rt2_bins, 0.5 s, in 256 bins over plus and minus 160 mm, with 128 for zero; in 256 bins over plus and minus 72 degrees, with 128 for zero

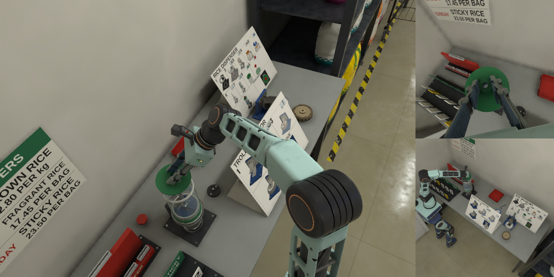R 505 -149 1244, 52 40 -76, 60 -80 -1, 29. Base. Camera 55 163 2046, 41 -47 -78, -84 -52 -13

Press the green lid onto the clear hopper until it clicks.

0 125 129 118 127 127 128 211 128 128 128
